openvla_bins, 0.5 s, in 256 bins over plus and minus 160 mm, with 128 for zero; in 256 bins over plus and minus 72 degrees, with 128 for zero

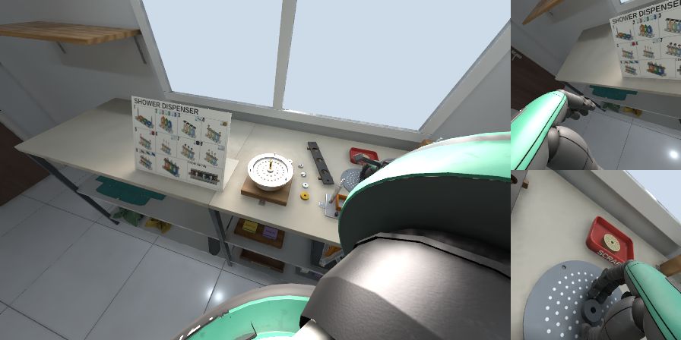R 450 45 707, 0 67 74, 44 -66 61, 34, tips 15 21 124, 24 70 125, 6 70 125, -10 41 66, -22 39 59. L -363 17 202, -2 69 73, 53 62 -58, 96, tips 15 12 123, 21 -106 124, 4 -106 125, -13 -107 122, -28 -104 102. Base. Head -32 45. Camera 555, 2 -69 -72

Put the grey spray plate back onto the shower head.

128 128 128 128 128 128 62 127 132 128 127 126 128 128 127 127 128 128 128 128 128 128 128 128 128 128 128 128 255 128 128 128 128 128 128 128 128 128 128 128 128 128 128 128 128 128 128 128 128
